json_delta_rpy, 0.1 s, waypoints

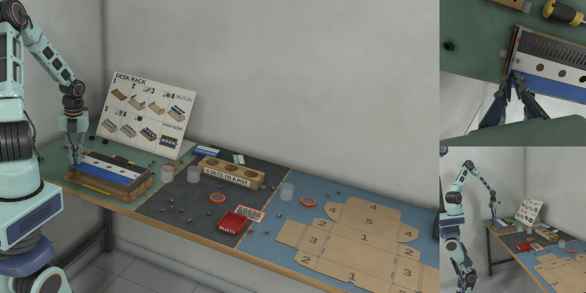R 429 126 87, -1 0 -100, 49 -87 0, 9. Base. Camera -780 -921 962, 83 33 -45, 41 -91 9

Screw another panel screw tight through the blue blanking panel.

{"arm": {"position": {"x": -0.3, "y": -0.4, "z": 0.7}, "rotation": {"roll": 0.2, "pitch": -0.4, "yaw": 0.6}, "grip": 0.14}, "base": {"forward": 0.1, "left": -0.6, "turn_left": 0.0}}
